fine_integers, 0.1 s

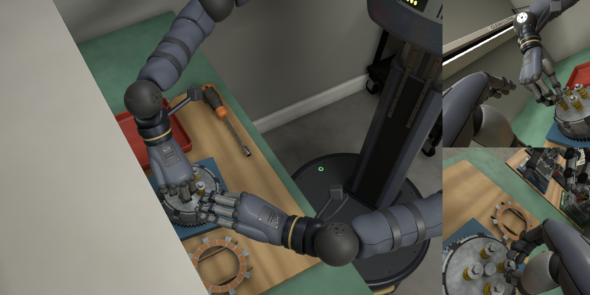R 591 -232 114, -1 -1 -100, 36 93 -1, 11, tips 17 34 123, 24 59 124, 6 61 125, -10 42 56, -22 42 51. L 610 -92 185, 15 -60 -78, -19 76 -62, 96, tips 15 12 123, 21 -106 124, 4 -106 125, -13 -107 122, -28 -104 102. Base. Camera 999 203 1117, -44 -36 -82, -63 78 0
59087,-23176,11397,-5704,-30809,143,1101,1694,3391,12332,2359,5903,12435,551,6082,12540,-1045,4242,5604,-2193,4219,5098,61040,-9184,18468,-3560,28765,-10008,9600,1508,1203,12308,2107,-10568,12423,401,-10621,12529,-1250,-10691,12154,-2811,-10438,10221,0,0,0

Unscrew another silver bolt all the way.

59049,-23097,11477,-12628,-28715,6,1407,1594,3191,12432,2359,6103,12535,551,6274,12539,-1045,4142,6004,-2193,4019,5398,61028,-9113,18439,-3563,28758,-10007,9600,1508,1203,12308,2107,-10567,12423,401,-10620,12530,-1250,-10691,12154,-2810,-10437,10222,10,-5,0
